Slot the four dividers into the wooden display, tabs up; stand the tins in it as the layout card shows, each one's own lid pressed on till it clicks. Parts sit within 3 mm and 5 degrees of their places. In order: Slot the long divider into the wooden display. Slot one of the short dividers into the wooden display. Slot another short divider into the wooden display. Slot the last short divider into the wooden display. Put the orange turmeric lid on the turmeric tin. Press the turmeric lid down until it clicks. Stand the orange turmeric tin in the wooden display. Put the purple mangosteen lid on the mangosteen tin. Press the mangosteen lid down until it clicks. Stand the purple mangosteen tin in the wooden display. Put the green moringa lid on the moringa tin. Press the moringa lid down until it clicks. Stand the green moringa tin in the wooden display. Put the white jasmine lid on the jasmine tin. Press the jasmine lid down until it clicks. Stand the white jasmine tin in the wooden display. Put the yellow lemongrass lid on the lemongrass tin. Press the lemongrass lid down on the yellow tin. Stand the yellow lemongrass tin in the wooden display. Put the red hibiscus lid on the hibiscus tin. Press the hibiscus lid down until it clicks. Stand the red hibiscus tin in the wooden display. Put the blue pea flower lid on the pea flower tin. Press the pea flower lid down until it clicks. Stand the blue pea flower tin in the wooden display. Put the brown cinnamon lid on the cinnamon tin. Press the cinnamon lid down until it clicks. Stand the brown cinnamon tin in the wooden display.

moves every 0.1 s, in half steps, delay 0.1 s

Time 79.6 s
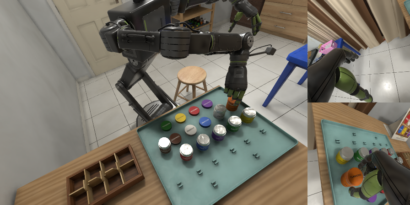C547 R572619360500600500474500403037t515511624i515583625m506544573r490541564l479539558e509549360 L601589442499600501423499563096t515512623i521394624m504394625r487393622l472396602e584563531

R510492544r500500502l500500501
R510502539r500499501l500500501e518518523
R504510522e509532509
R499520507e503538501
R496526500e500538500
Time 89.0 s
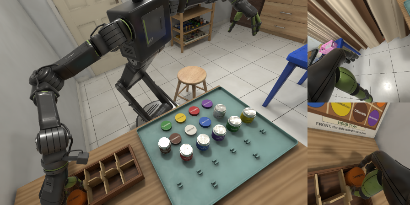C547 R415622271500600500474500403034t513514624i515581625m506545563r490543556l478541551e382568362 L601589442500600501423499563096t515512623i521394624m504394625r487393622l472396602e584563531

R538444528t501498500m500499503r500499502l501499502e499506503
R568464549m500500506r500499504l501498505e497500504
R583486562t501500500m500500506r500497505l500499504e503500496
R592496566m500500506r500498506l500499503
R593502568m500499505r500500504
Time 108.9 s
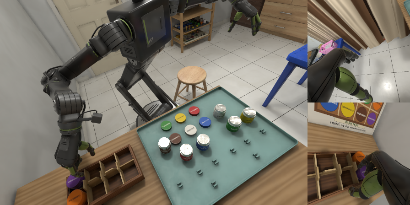C547 R425613296500600499474499404037t515511624i515582626m506544572r490541562l478540556e377578374 L601589442500600501423499563096t515512623i521394624m504394625r487393622l472396602e584563531

R597508562r500500502l500500502e518476454
R595508563m500500501r500500502e522454440
R595506563r500500502e533434426
R594506561l501500501e552430415
R597506562504500498500r500499501e571434408
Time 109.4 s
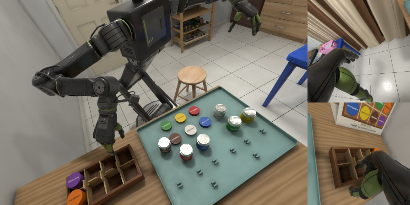C547 R453616314500600499474499403036t515512624i515582626m506544574r490541565l478540558e386565356 L601589442500600501423499563096t515512623i521394624m504394625r487393622l472396602e584563531

R595508563
R594508561l500499501
R594506561
R595504563
R591504560
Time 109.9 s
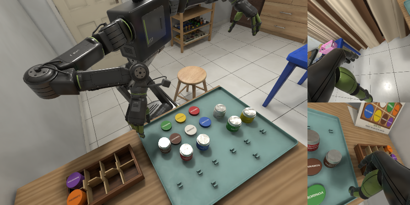C547 R476618329500600500474500403036t515512624i515582626m506544574r490540566l479539560e409553337 L601589442500600501423499563096t515512623i521394624m504394625r487393622l472396602e584563531

R575504550e624474467
R556502537e594480483
R527500520
hold
hold
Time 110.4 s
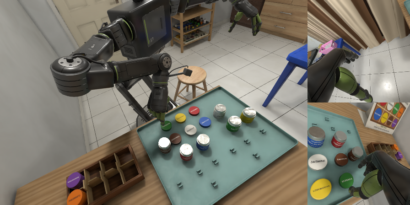C547 R493619341500600500474500404036t515512624i515582626m506544574r490540566l479539560e438547329 L601589442499600501423499563096t515512623i521394624m504394625r487393622l472396602e584563531

R497498499500500500500
hold
R500502500t500498500i500502500
R498522501
R498546501
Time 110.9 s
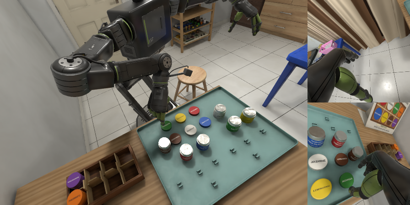C547 R493620341500600500474500404037t515511624i515583626m506544574r490540566l479539560e438548329 L601589442499600501423499563096t515512623i521394624m504394625r487393622l472396602e584563531

R498558501
R498558501
R499546503500500500500
R498532501
R498516501
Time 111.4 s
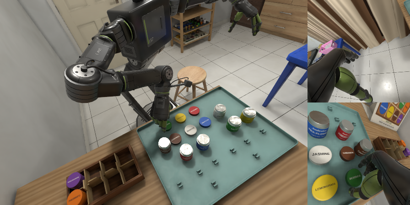C547 R494634341500600500474500403039t515510624i515584626m506544574r490540566l479539560e443554328 L601589442499600501423499563096t515512623i521394624m504394625r487393622l472396602e584563531

hold
R498498501
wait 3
R496498502
R496498500
hold
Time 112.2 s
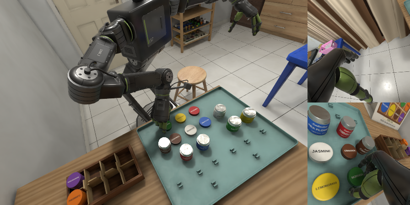C547 R493635341500600500474500403039t515510624i515584626m506544574r490540566l479539560e443555328 L601589442499600501423499563096t515512623i521394624m504394625r487393622l472396602e584563531

hold
R498498501
hold
Rt500505500i500496500
hold
Rt500505500i500496500
Rt500504500i500495500
Ri500495500
Rt500501500i500498500
Rt500505499i500495499m500500499r500500499l500501499
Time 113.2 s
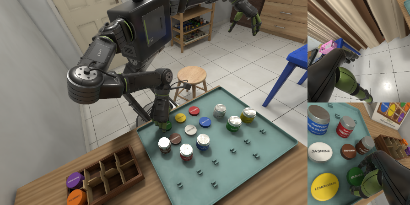C547 R493635341500600500474500403031t515515625i515578626m506544574r490540566l479539560e442555328 L601589442499600501423499563096t515512623i521394624m504394625r487393622l472396602e584563531

Rt501510499i501491499m500500497r500500497l501500497
R498482501t500511498i501489498l501500497
R498450501t500513498i501488498m500500497r500500497l501501497
R506422499m500500497r500500497l501500497
R517408498t501512499m500500497r500500497l500500498e493454503
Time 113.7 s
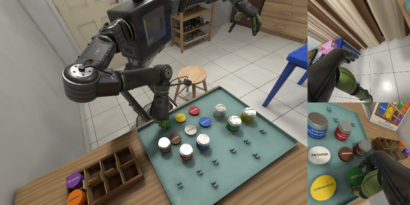C547 R493626341500600500474500404029t515516624i515577625m506544570r490540562l479540556e440551328 L601589442499600501423499563096t515512623i521394624m504394625r487393622l472396602e584563531

R545426496m500500497r500500497l500500498e530458503
R580464490e572474501
R605494487m500500497r500501497l500501498e594488501
R613504485
R611504486m500500497l500501498
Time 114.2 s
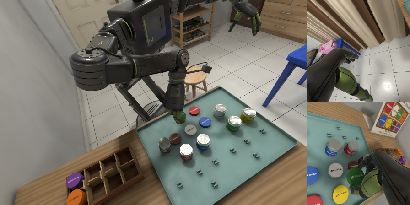C547 R515617338500600500474500404029t515516624i515577625m506544566r491541558l479540553e458544330 L601589442499600501423499563096t515512623i521394624m504394625r487393622l472396602e584563531

R609502487t500512498r499501499
R609504487
R609504487m500501498r499501499l500501499
R611504486
R610504484
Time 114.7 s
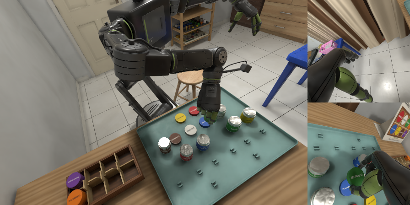C547 R545618335499600500473500404030t515516624i515577625m506545563r490542556l478542551e482547337 L601589442499600501423499563096t515512623i521394624m504394625r487393622l472396602e584563531

R598504486r500502499
R577502489
R545500492
R518500496
R501498497
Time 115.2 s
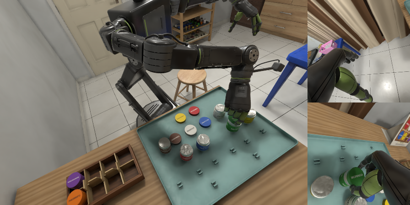C547 R563619333500600500474500404030t515516624i515577625m506545562r490543556l478542551e496550346 L601589442499600501423499563096t515512623i521394624m504394625r487393622l472396602e584563531

hold
hold
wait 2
R495498498
hold
hold
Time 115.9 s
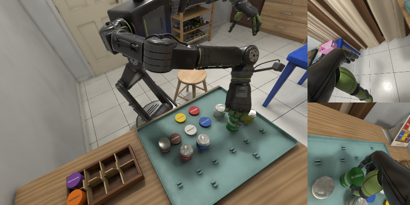C547 R563619333500600500474500404030t515516624i515577625m506545562r490543556l478542551e495550346 L601589442499600501423499563096t515512623i521394624m504394625r487393622l472396602e584563531

hold
R500504500
R500510500
R497512499
R494508496
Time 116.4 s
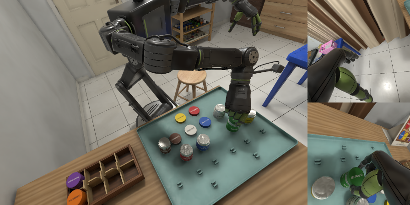C547 R563621333500600500474500404030t515516624i515577625m506545562r490543556l478542551e496551346 L601589442499600501423499563096t515512623i521394624m504394625r487393622l472396602e584563531

R495510498
R496510500
hold
R498500501
hold
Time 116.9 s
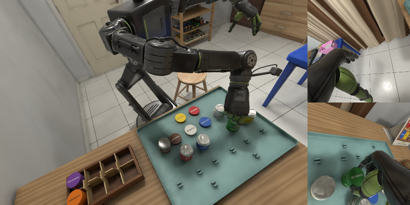C547 R563623332500600500474500404030t515516624i515577625m506545562r490543556l478542551e496553346 L601589442499600501423499563096t515512623i521394624m504394625r487393622l472396602e584563531

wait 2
Rt500507499i501493499
Rt500501500i500499500
Rt500498500i500502500
Rt500496500i500504500
Rt500496500i500504500
Rt500496500m500500501
Rt500498500m500499505r500499502l500499501
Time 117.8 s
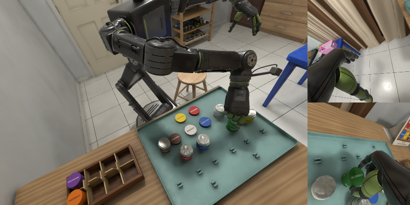C547 R563623332500600500474500404036t515512624i515582625m506545562r490543556l478542551e496553346 L601589442499600501423499563096t515512623i521394624m504394625r487393622l472396602e584563531

Rm500498507r500498506l501498505
R497494499m500498508r500498504l500498504
R498488501m500500506r500498506l501499506
R500482504m500501504r500499505
R502478508m500501503l501500504
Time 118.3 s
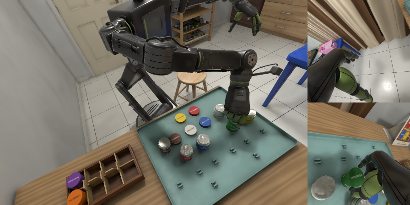C547 R563622332500600500474500404037t515511624i514582625m506543571r490541561l478540556e496552346 L601589442499600501423499563096t515512623i521394624m504394625r487393622l472396602e584563531

R503480521r500500502
R508488539r500500501
R510498544r500500501
R506506530
R500516513
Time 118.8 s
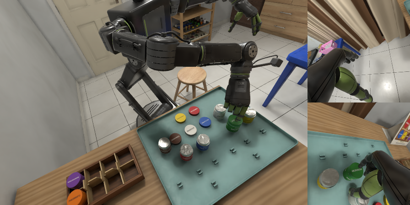C547 R565619340500600500474500404038t515510624i514582625m506544574r490540566l479539560e499551349 L601589442499600501423499563096t515512623i521394624m504394625r487393622l472396602e584563531

R497524504
R496526500i501500500
R496524500
R496514500
R496496500i501500501
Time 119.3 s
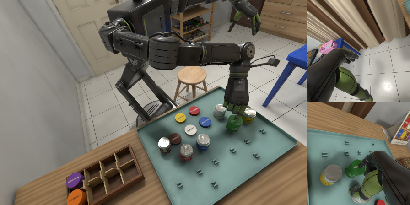C547 R565620341501600497473497404038t515510624i514583624m506544574r490540566l479539560e500552350 L601589443499600501423499563096t515512623i521394624m504394625r487393622l472396602e584563531

R494486487
R486486462i501499501
R482492453
R485502465
R491512482i499500500
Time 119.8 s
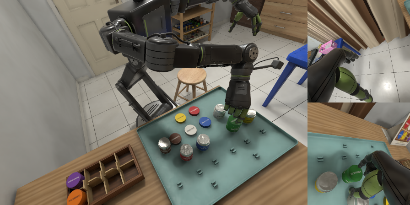C547 R563619335500600500474500404038t515510624i516583626m506544574r490540566l479539560e497550347 L601589442499600501423499563096t515512623i521394624m504394625r487393622l472396602e584563531

R497522493
R499522498
R498512501
hold
hold
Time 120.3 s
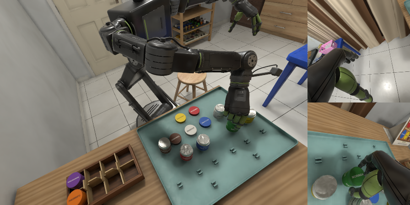C547 R563623333500600500474500404038t515510624i515583626m506544574r490540566l479539560e496553346 L601589442499600501423499563096t515512623i521394624m504394625r487393622l472396602e584563531

hold
Rt500505500i500496500
hold
Ri500496500
Rt500504500i500494500
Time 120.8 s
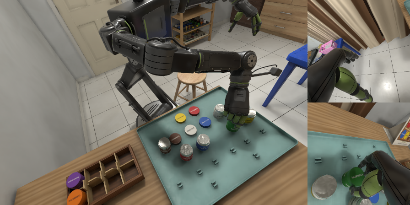C547 R563623333500600500474500404031t515515624i515578626m506544574r490540566l479539560e496553346 L601589442499600501423499563096t515512623i521394624m504394625r487393622l472396602e584563531

Ri500498500
Rt500502500i500496499
Rt501511499i502488498m500500498r500500498l500500498
Rt501519497i502480496m500500497r500500497
R497488499t502522496i503479496m500500497r500500497l501500497
R497468499t501523495i502478495m500500497r500500497
R497442499m500500497r500500497l501500498
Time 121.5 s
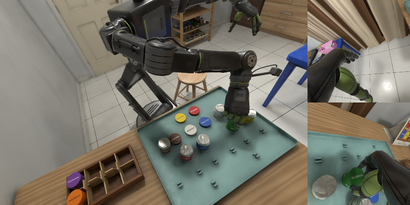C547 R563622333500600500474500404029t515516624i515576625m506544571r490540563l479540557e496551346 L601589442499600501423499563096t515512623i521394624m504394625r487393622l472396602e584563531

R497418499t502522495m500500497r500500497l500500498
R479416493i503477495m500500497r500500497l500500498
R446436480
R418464469t501522496m500500497r500501497l500501498
R401484461
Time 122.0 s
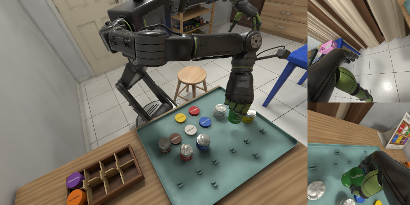C547 R556604330500600500474500404028t516517624i515576625m506544567r490540559l479540554e485541340 L601589442499600501423499563096t515512623i521394624m504394625r487393622l472396602e584563531

R398496460m500500497l500501498
R397500461
R397500461i502478495m500501498r500501499l500501499
R397500461e399494480
R396500459
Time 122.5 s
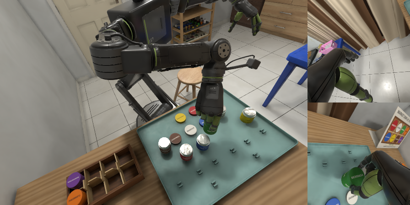C547 R529604319501600500474500404029t515516624i515576625m506544563r490541557l478541552e458540331 L601589442499600501423499563096t515512623i521394624m504394625r487393622l472396602e584563531

R397500461r499502499
R397500461
R398500460
R398500460
R398500460500500500500
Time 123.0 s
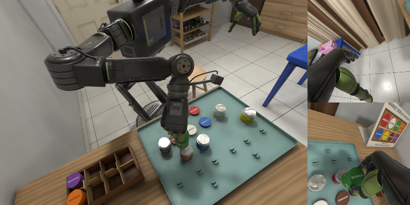C547 R504605309500600500474500404029t516516624i514576625m506545563r490543556l478542551e435543330 L601589442499600501423499563096t515512623i521394624m504394625r487393622l472396602e584563531

R398500460
R398500460
R399500462
R399500462
R399498462
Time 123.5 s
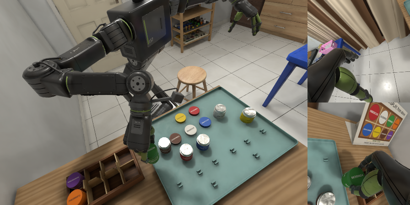C547 R474605296500600501474501403029t516516624i514576625m506545563r490543556l478542551e403554340 L601589442499600501423499563096t515512623i521394624m504394625r487393622l472396602e584563531

R398498460
R397500461
R399500462e448542552
R399498462t500523495
R401498461
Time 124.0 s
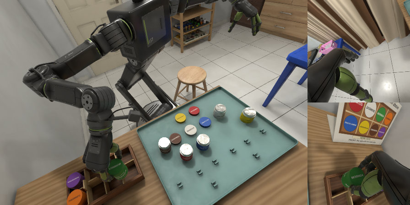C547 R447606285500600501474501403029t515516624i514576625m506545563r490543556l478542551e388564354 L601589442499600501423499563096t515512623i521394624m504394625r487393622l472396602e584563531

R407500465498500501500
R427500473
R454498482e490514516
R480496492
hold
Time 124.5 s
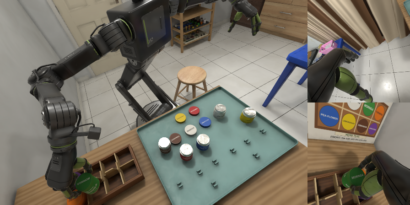C547 R428606278500600500474501403029t514516624i514576625m506545563r490543556l478542551e384568360 L601589442500600501423499563096t515512623i521394624m504394625r487393622l472396602e584563531

hold
hold
hold
R504498503
R506496504
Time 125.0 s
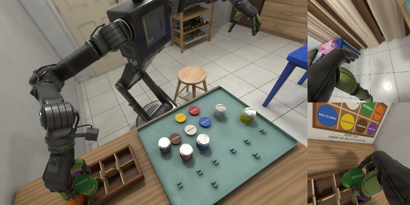C547 R428606278500600500474500404029t514516624i514576625m506545563r490543556l478542551e384568359 L601589442500600501423499563096t515512623i521394624m504394625r487393622l472396602e584563531

R504496505
hold
hold
R500520500
R499542498t501518497i503482497l500500499
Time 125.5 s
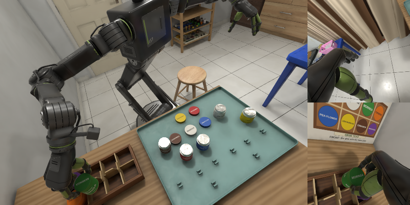C547 R428606278500600500474500404029t514516624i514576625m506545563r490543556l478542551e384568359 L601589442500600501423499563096t515512623i521394624m504394625r487393622l472396602e584563531

R499554498t501515498i502485498
R500554500t501513498i502487498e499504503
R501546502t501511498i501488498e499506503
R501532502t501510499i501489499
R501522502i501490499
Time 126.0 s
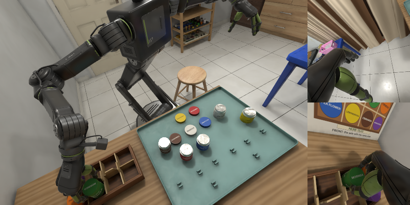C547 R428620277500600500474500403030t514516624i515576626m506545563r490543556l478542550e384568360 L601589442500600501423499563096t515512623i521394624m504394625r487393622l472396602e584563531

R499518503t501509499
R499510503i501491499
Rl501500501
Rr500500501
Rt500508499m500500501
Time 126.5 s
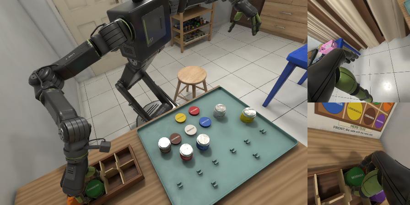C547 R428623277500600500474500403030t515516624i515577626m506545563r490543556l478542551e384568359 L601589442500600501423499563096t515512623i521394624m504394625r487393622l472396602e584563531

Rt500506499i500494499
R501500502t500502500i500498500m501500500r500500499
R501498502t500499500i500501500m500500499
Rt500497500i500503500
R501492502t500496500i500504500
R501468502
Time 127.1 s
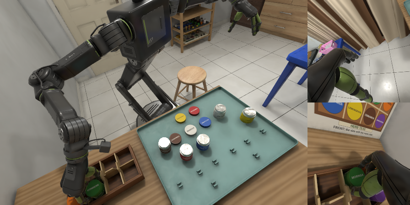C547 R428623277500600500474500403034t514513624i515580626m506545563r490543556l478542551e384568359 L601589442500600501423499563096t515512623i521394624m504394625r487393622l472396602e584563531

R507444505
R535446521t500499500i500502500m500499504r500498502l500499502e503502496
R564464540i500501500m500498507r500499504l501498503e511498486
R584482550t500501500m500498507r500497504l501498505e517488476
R591498554m500500506r500499506l500499504e521482470
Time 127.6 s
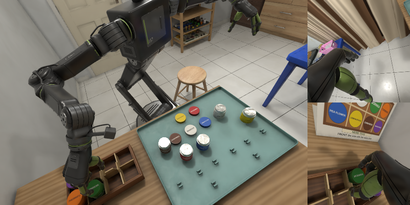C547 R440613284500600500474500404037t514511624i515582626m506543569r490541560l479540554e385566357 L601589442500600501423499563096t515512623i521394624m504394625r487393622l472396602e584563531

R593504555t501501500m500501505r500500504l500500503
R591506556r500501504l500500503
R590506557r500500502
R590506557m500500501r500500502
R591504554502500499500r500499501
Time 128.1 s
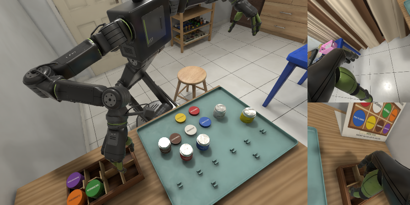C547 R464615299500600499474499404036t515512624i515582626m506543574r490541565l478539559e397558345 L601589442500600501423499563096t515512623i521394624m504394625r487393622l472396602e584563531

R591504556l501500501
R591506556
R591506556
R589504555
R589504555
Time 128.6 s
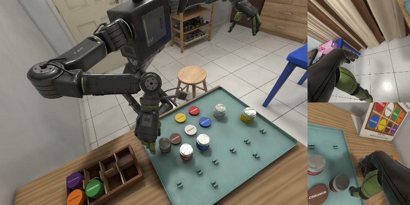C547 R488617314500600499474500404036t515512624i515582626m506543574r490540566l479539560e421549332 L601589442499600501423499563096t515512623i521394624m504394625r487393622l472396602e584563531

R589504555
R589504555
R589504555e616484492
R585504552e612478501
R569502542
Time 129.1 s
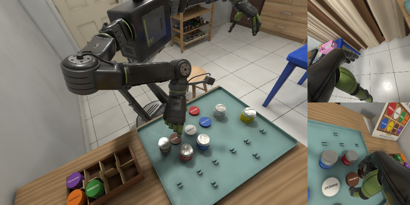C547 R513618328500600500474500404036t515512624i515582626m506543574r490540566l479539560e451545329 L601589442499600501423499563096t515512623i521394624m504394625r487393622l472396602e584563531

R549502532
R524500517
hold
R497498499
hold
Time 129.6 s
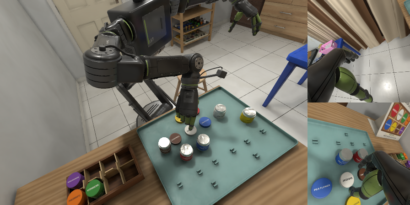C547 R520619333500600500474500404036t515512624i515582626m506543574r490540566l479539560e460545330 L601589442499600501423499563096t515512623i521394624m504394625r487393622l472396602e584563531

hold
hold
R497500499
R495500498
hold
hold
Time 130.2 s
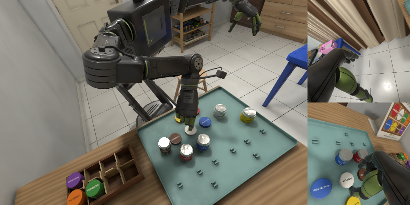C547 R519619332501600500474500403036t515512624i515582626m506543574r490540566l479539560e459545330 L601589442499600501423499563096t515512623i521394624m504394625r487393622l472396602e584563531

hold
R498522501t500498500i500502499
R497548499501500502500
R496560500i500501500
R498556501
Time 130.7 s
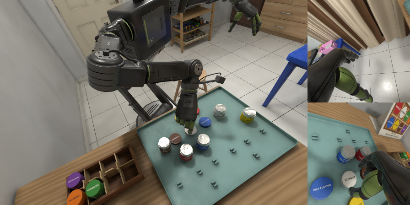C547 R519627332500600500474500403039t515510624i515584625m506543574r490540566l479539560e461549330 L601589442499600501423499563096t515512623i521394624m504394625r487393622l472396602e584563531

R498546501
R496532502
R498516501
R498504501
hold
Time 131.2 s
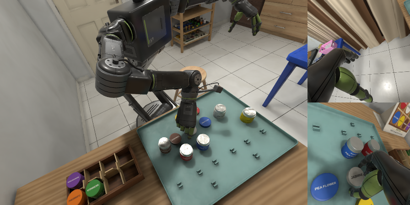C547 R519635332500600500474500403039t515510624i515584626m506543574r490540566l479539560e463553330 L601589442499600501423499563096t515512623i521394624m504394625r487393622l472396602e584563531

hold
Rt500506500i500495500
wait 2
Rt500504500i500495500
Ri500495500
Rt500499500i500498500
Rt500504499i501495499m500500499r500500499l500500499
Rt500509499i501490499m500500497r500500497l500500497
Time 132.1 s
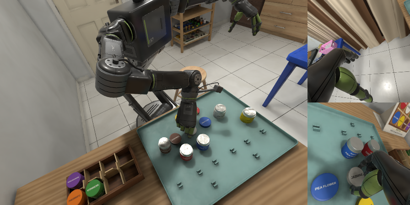C547 R519635332500600500474500403031t515515624i515579626m506543574r490540566l479539560e463553330 L601589442499600501423499563096t515512623i521394624m504394625r487393622l472396602e584563531

R498484501t501512499i501490499
R498456501t501513499i501489499m500500497r500500497l501500497
R501428502i501488498m500500497r500500497l501501498
R506410504m500500497l501501498
R527424514m500500497r500500497l500500498
